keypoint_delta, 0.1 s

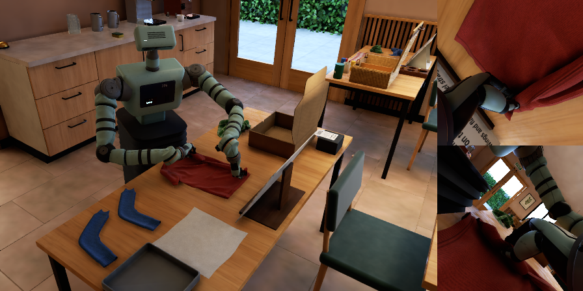R -114 937 1520, 32 82 48, 46 -57 68, 1, tips 12 28 104, 18 42 105, 3 43 106. L 128 942 1378, 45 60 66, 1 -74 67, 1, tips 12 -31 105, 17 -44 106, 4 -44 105. Base. Camera 968, 1 50 87, 100 -2 0

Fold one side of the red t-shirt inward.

R500500500486517480513483520t500486500i500520500m500518499 L500500500500477521500523479t500516499i500480499m499482500 B500500500
